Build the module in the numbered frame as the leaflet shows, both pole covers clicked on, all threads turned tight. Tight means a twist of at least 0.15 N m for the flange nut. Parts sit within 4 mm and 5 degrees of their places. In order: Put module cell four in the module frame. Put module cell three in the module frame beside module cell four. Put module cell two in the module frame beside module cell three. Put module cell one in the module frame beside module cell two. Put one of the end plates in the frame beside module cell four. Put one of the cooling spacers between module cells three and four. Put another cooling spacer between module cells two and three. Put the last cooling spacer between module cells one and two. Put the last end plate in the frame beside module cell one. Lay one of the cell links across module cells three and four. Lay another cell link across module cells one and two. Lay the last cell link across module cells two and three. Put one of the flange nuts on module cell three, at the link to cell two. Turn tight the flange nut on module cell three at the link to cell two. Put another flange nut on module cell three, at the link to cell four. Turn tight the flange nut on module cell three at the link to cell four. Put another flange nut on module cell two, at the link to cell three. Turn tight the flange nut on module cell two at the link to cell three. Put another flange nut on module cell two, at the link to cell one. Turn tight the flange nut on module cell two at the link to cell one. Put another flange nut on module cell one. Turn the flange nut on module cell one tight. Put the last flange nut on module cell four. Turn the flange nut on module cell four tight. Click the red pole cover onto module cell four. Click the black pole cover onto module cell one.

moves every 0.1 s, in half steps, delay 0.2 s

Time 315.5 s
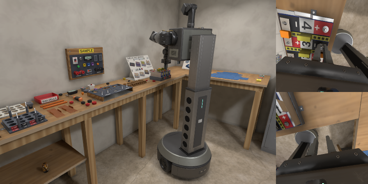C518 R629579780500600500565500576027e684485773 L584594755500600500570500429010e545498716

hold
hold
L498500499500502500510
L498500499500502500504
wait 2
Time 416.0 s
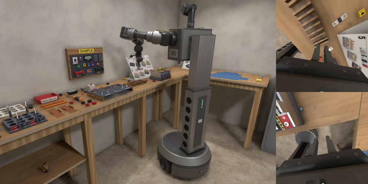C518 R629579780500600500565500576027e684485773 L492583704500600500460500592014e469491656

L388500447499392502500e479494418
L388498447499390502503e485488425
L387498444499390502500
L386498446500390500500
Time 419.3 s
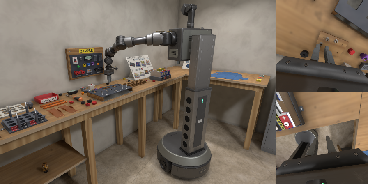C518 R629579780500600500565500576027e684485773 L425610672500600500456500410017e462511632

L499544508
L499536504
L499518502
hold
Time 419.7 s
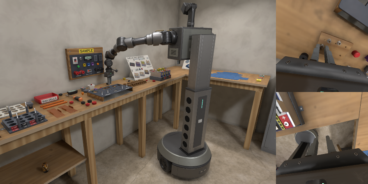C518 R629579780500600500565500576027e684484774 L424617673500600500454500411017e464515637

hold
L501498498500500500483
hold
L500500500
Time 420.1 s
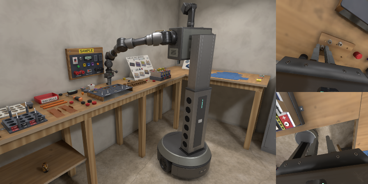C518 R629579780500600500565500576027e684484774 L424618673500600500454500411017e464516637

hold
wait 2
L500476500
L502448501
L507416505500502500500
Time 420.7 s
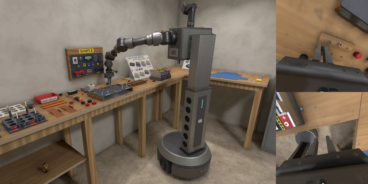C518 R629579780500600500565500576027e684484774 L424615673500600500454500411009e464515637

L519404512500506500500
L546406531500512500500
Re500502500 L575422549500520500500e497450490
L600448568498526499500
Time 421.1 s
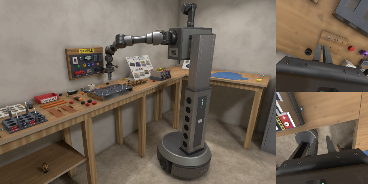C518 R629579780500600500565500576027e684484774 L428600675499600500451500413009e462505631

L611470577498530499500
L619484580499530497500
L617488579501530498500
L615488578501532498500e512490563
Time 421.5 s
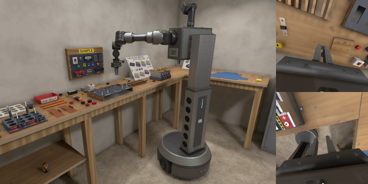C518 R629579780500600500565500576027e684484774 L448592689499600500436499423009e462500635

L616488576501532498500e518486574
L615488578500530500500
L617488579500530500500
L619488580500532500500e537482597
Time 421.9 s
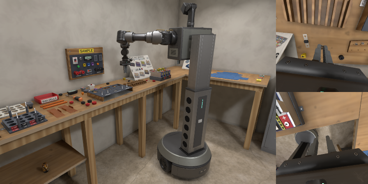C518 R629579780500600500565500576027e684484774 L473590706499600500420500440009e465498648

L617488579501532498500e544470600
L615486578501530498500
L615486578500530500500
L617488579500532500500
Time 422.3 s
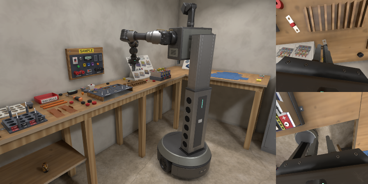C518 R629579780500600500565500576027e684484774 L495588721500600500409500458009e473494667

L617488579500532500500
L615488578501530498500e581488593
L615488578501530498500
L617486579500532500500
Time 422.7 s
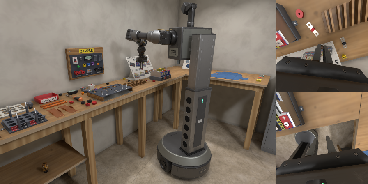C518 R629579780500600500565500576027e684484774 L518586736500600500403500478009e487494686

L616486576500532500500
L616488576500530500500
L610490574503528499500
L604496569503528499500e611500557
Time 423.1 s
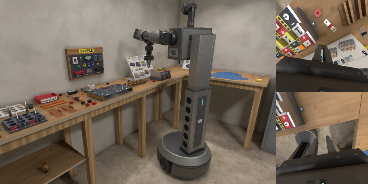C518 R629579780500600500565500576027e684485774 L537583749500600499400500496009e507492702

L588506559502524501500e604502546
L556526537500516500500
L524542516
L503534503
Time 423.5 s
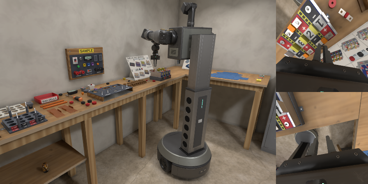C518 R630579780500600500565500576027e684485774 L555586761500600499401500512009e526494711

hold
hold
hold
hold
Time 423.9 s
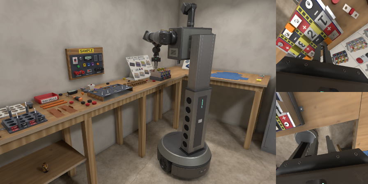C518 R629579780500600500565500576027e684484774 L555589761500600500401500512009e527497712

hold
hold
hold
hold
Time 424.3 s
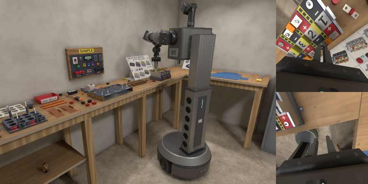C518 R629579780500600500565500576027e684484774 L555589761500600500401500512009e527497712

L499506502
L499514504
L499520504
L499520502
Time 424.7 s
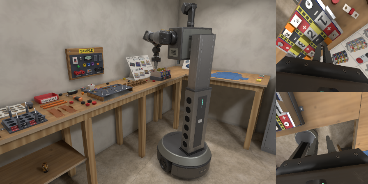C518 R629579780500600500565500576027e684484774 L555590762500600500401500512009e528498712

L500514500502500501500
hold
L498502499
hold
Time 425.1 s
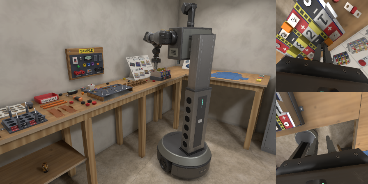C518 R629579780500600500565500576027e684484774 L555592762500600501401500512009e528499712

hold
L498502499500546500500
L498502499500594500500
L498502499500626500500e518466503
L498502499499630502500
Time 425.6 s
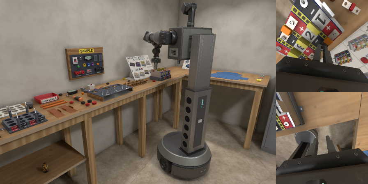C518 R629579780500600500565500576027e684484774 L555592762500600500408500538009e528498712

L498502499499628502500e516472502
L498502499500628500500e506490500
L498502499500628500500e500502500
L498502499500628500500e500498500
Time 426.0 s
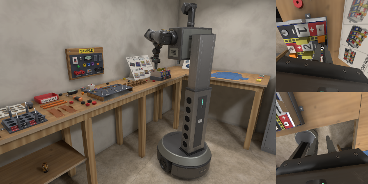C518 R629579780500600500565500576027e684485774 L555592762500600500468500595009e531493712

L498502499500628500500e502498501
L498500499500628500500e500500500
L498500499500628500500e494508500
L498500499500628500500
